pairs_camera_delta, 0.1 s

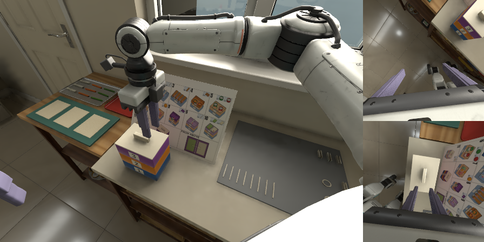R -93 22 499, -1 71 70, 42 -63 65, 38. L -348 150 261, 0 72 70, 91 -28 29, 128. Base. Head -24 44. Camera 583, 0 -72 -70

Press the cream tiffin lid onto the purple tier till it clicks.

R: position x=+41 y=+5 z=-17 rotation rx=-0.5 ry=+0.2 rz=-0.2 grip=+29 | L: position x=+0 y=+0 z=+0 | base forward=+0 left=+0 turn_left=+0.0 | head pan=+0.1 tilt=+0.0
